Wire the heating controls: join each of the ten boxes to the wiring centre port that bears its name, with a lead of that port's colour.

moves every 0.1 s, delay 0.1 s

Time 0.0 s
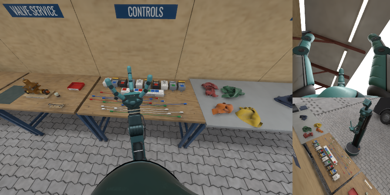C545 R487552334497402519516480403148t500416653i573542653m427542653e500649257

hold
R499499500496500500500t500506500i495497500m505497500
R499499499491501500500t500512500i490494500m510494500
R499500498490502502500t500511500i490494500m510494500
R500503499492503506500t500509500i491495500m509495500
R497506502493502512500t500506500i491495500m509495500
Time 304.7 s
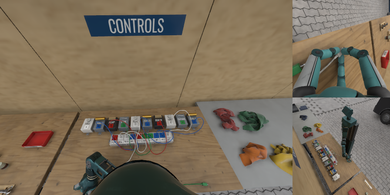C545 R404701257433570475438464569009t500487650i508504649m487508651e488649252

R504479502
R507471503t500508496i499499500m511494494
R507479502t500506497i503501502m508495496
R503491500t500508496i501501501m510494495
Rt500506497i502501501m508494495
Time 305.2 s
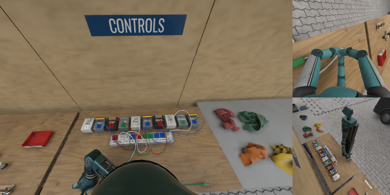C545 R407692258434571476437465570007t500486651i505503647m486508651e491649251

Rm508494495
Rm508494495
Rm508494495
R500497501501500501500t500508496i497498498m510492494
R500487505505500505500t500510495i495497497m513491492
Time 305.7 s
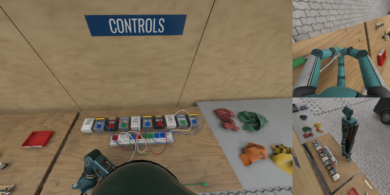C545 R407692258434571476437465570008t500486651i507504648m486508651e491649251

R499477510510500509500t500511495i494496497m513490492
R498470514517497512500m514490492
R498468516523493512500t500512494i496497498m514490491
R498469518525491511500i497498498m514489491
R498472519526489510500m514489491
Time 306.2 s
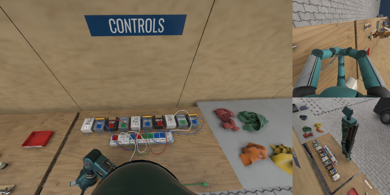C545 R405681264424564487442442557006t500486651i504503647m487508651e494650249

R497476522526488508500m514489491
R496477525526488506500i497498499m514489491
R495479528526487503500m514489491
R496481530526486501500m514488491
R497483533525485499500t499512494i498498499m513488491
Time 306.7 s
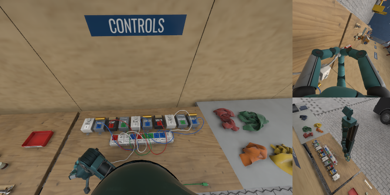C545 R404668275418557498443418511006t500486651i504503648m487508651e493649249

R497485534525484497500t499513493i497498498m514487490
R497487536524484495500t499515492i494496496m517486488
R497490537524484494500t499516491i492495495m519485487
R496492538523483492500t499517490i491495494m520484485
R496494539523483491500t499517490m519484485
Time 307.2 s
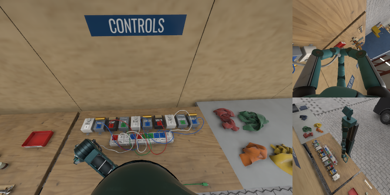C545 R402660293421561500444427461006t500487651i504502648m487508651e484647256

R496494539523483491500t499517490i493495495m519484485
R496495539523483491500t499517490m519483485
R494495539523483490500t499517490m519483485
R494496539522484490500t499517490i493496496m519483485
R493498538522484489500t499518490m519483485
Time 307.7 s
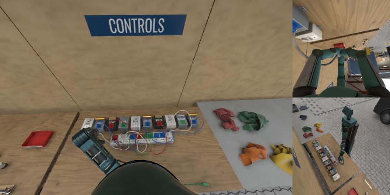C545 R400658314431573504453460421005t500487651i504502647m487508651e476644264

R492501537522484489500t499518490i494496496m519483485
R489505536522483488500t500517491i487493490m521488486
R488510536522483488500
R484516536521483488500
R481523534520485488500
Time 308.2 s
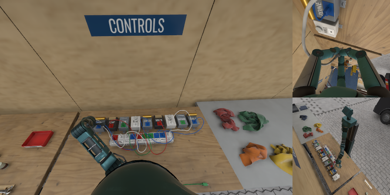C545 R396659331443581514473498404005t500487651i503502647m487508651e470640270

R477529530515488491500
R476533525509492495500
R479530519504496498500
R484524512
R490515506
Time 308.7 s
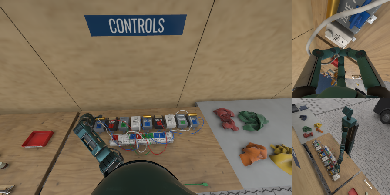C545 R385673348453585524497526403004t500487651i502501646m487508651e463634276

R495508502
R498503501t500511494i495497497m515491492
hold
R500500500
Rt500512494
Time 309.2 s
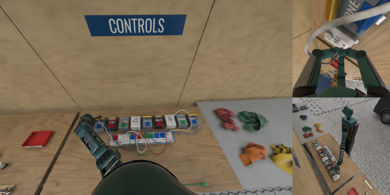C545 R382678350452584524497526403005t500486651i502501646m487508651e460631278

hold
hold
hold
R500505500502496500500
R499509501504493500500
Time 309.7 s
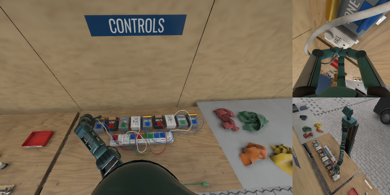C545 R382678350452584524497526403005t500486651i502501646m487508651e460631278

R498511500
R496508500502498500500
R494505499
R494504499
R495503499
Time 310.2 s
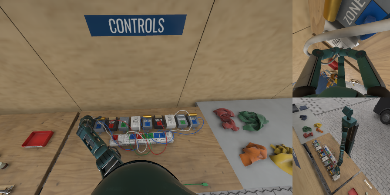C545 R380682350451583525503530405005t500486651i503501646m487508651e460631278

R496503500
R497503500
R498503500
R500505499
R501506500t500514493i492496495m518490489
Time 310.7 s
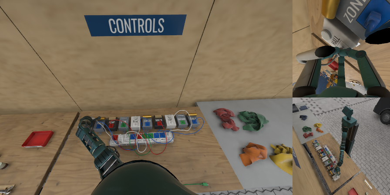C545 R378683350451583525503530405005t500486651i502501646m487508651e458630278

Rt500516491i490494493m520488487
Rt500518490i488493492m522487485
R500504500
hold
R500504500499500499500t500521488i485491489m526485482
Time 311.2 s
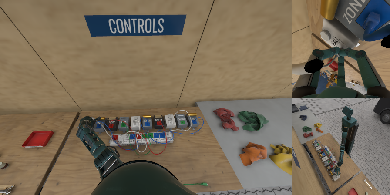C545 R378684350450583525503530405004t500487651i502501646m487508651e458630279

R500506500498500496500t500526484i480488482m531482475
R500507500496500494500t500527483i479488481m532481474
R500508500496500494500i479488481
R500510500497500495500
R501511499
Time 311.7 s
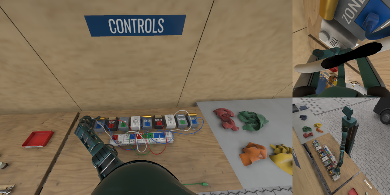C545 R378685350455587522504527404003t500487651i501501646m487507651e456628281

R501513499
R500515500
R500513500
hold
hold
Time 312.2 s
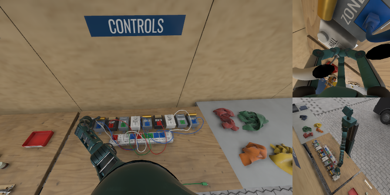C545 R378686351456587522505527404003t500487651i501501645m487507651e454626282

R500508500499500499500
R500503500500500500500t500526483i480489483
R500501500t500519488i488493490m525486482
R500500500500500500500t500504497i504502501m508495495
R500499500t500493501i516509506m496502501
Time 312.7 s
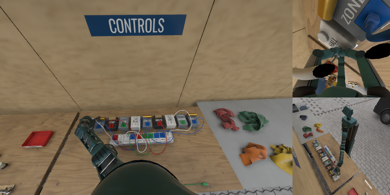C545 R379685350456587522505527404003t500487651i501501646m487508651e456627280

R500498499t500491501i518511507m494503501
R500496500t500491501m494504501
R501494500t500494501i507504502
R502489500i502501501m499501501
R504484499
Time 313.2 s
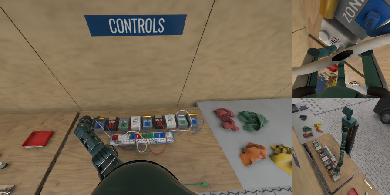C545 R379684350456587522505527404029t500477652i519511652m481511652e457628280

R506477498
R508471496
R509466496t500501500
R509466494499501500500
R513473486497504502500t500501500
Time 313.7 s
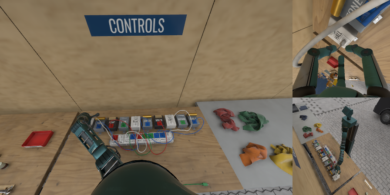C545 R382670348455587522504527404028t500477653i519511653m481511653e460631277

R517482474493508505500t500501500
R522488466487514510500
R523489462481519513500
R524493462478523515500
R523497463477524515500
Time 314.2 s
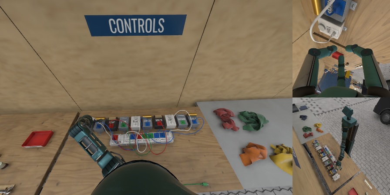C545 R392661334447583516480506402027t500478653i519511653m481511653e467638271

R522501464477524515500
R522503465476523514500
R522506465476524514500
R522507465476524513500
R522509464476524512500
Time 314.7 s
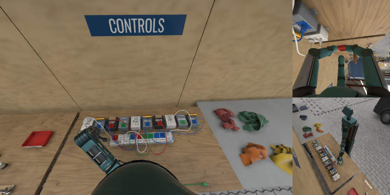C545 R403662315432572510447460425027t500478653i519511653m481511653e478645262

R522509465477524512500
R522510465476525511500
R521510464476524511500
R521510464476524510500
R521510464475524509500
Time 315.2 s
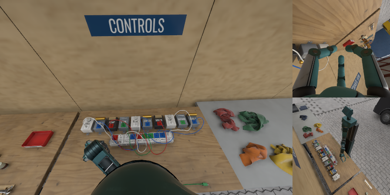C545 R414666297423562513437427475027t500478653i519511653m481511653e492649251

R521510465475524508500
R521511465475524507500
R520512465474524505500
R519513466473523503500
R518515467472522500500
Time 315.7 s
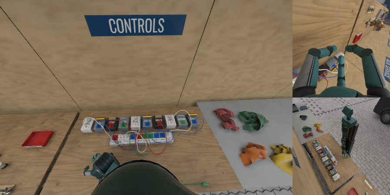C545 R425672279423561520448422535027t500478653i519511653m481511653e508650240

R517517467471520498500
R515521467470518495500
R513525467471516493500
R511527469476509491500
R510527473483502492500
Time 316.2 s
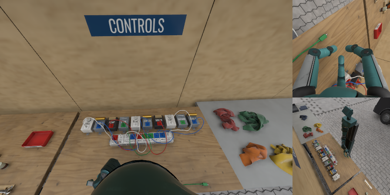C545 R433682262434574510463456582027t500478653i519511653m481511653e517648234

R508519482490498495500
R506511490495497497500
hold
hold
hold
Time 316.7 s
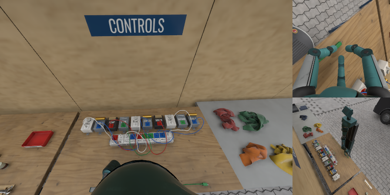C545 R436690255439580499459470586027t500478653i519511653m481511653e518648233

hold
R497507500499498504500
R495513500499496507500
R494517500499495509500
R494517501499495508500
R493517500500497506500
